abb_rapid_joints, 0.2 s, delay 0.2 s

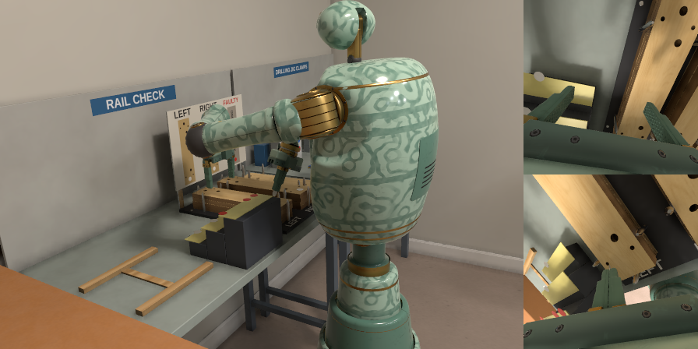R joints 58 38 -79 130 76 -89 141, 344 -44 127, 20 39 -90, -41 -80 -43, 0. L joints 80 16 -81 81 112 -113 101, 501 56 167, 1 -1 -100, 0 -100 1, 110. Torso joints 408. Base. Camera -445 1202 623, 54 -79 -29, -84 -55 -6
T_ROB_R: MoveAbsJ [57.6,37.8,-78.6,129.9,76.3,-89.3,140.8], vmax, fine, tool0;
T_ROB_R: g_MoveTo 0.0;
T_ROB_L: MoveAbsJ [80.1,16.3,-81.0,81.5,112.5,-112.7,100.5], vmax, fine, tool0;
T_ROB_L: g_MoveTo 109.7;
Set_torso [407.7];
Set_base [0.0,0.0,0.0];

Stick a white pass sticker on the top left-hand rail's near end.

T_ROB_R: MoveAbsJ [55.5,35.3,-79.6,127.1,72.7,-88.1,140.0], vmax, fine, tool0;
T_ROB_L: MoveAbsJ [81.9,20.5,-80.9,84.5,116.0,-114.6,100.5], vmax, fine, tool0;
